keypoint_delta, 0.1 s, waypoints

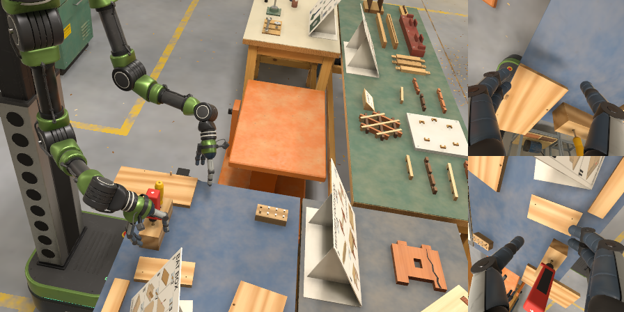R -146 1128 957, 32 95 2, -89 31 -33, 70, tips 0 -44 146, 12 43 147, -12 43 147. L 2 1226 1368, -5 100 -8, 33 -6 -94, 112, tips 0 65 146, 12 -64 146, -12 -64 146. Base. Camera 2108, 6 64 77, 100 -9 0

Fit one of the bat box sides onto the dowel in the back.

R448544415477520481452498527t500499500i500500500m500500500 L501500500500500496497500505t500500500i500500500m500500500 B500500499
